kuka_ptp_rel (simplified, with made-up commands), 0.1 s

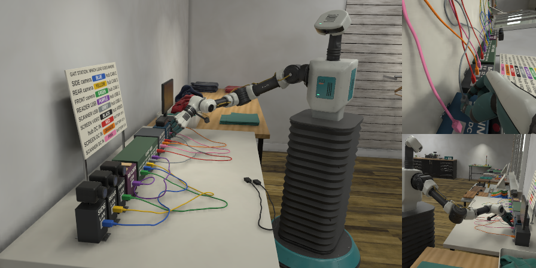R joints 6 62 86 54 -35 -47, 516 -629 852, 37 -57 -73, 84 54 1, 3, tips 17 34 124, 16 59 125, 7 45 62, -10 43 55, -22 42 51. Torso joints 283. Base. Camera 1702 403 1325, -78 -56 -28, -59 81 2

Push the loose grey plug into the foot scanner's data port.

PTP_REL {A1 1.12, A2 -0.49, A3 -0.77, A4 0.64, A5 -1.06, A6 -1.69}
GRIP(0.0)
